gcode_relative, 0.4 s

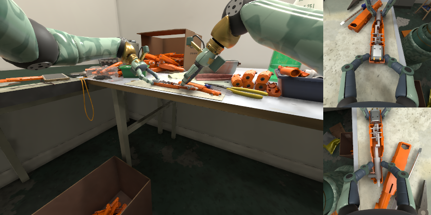R 449 176 23, 2 59 -80, 100 -3 -1, 11, tips 0 -11 96, 0 11 97. L 454 282 13, -3 -81 -58, -100 4 0, 21, tips 0 16 96, 0 -16 96. Head 32 23. Camera 119 49 96, 78 48 -39, 52 -85 0

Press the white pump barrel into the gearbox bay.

T1 G91 G1 X0.0 Y0.3 Z2.3 A0.0 B0.0 C0.0 S13.1
T1 M100 (thumb) 0.0 -1.0 0.1
T2 G91 G1 X0.0 Y0.0 Z0.0 A0.0 B0.0 C0.0 S6.2
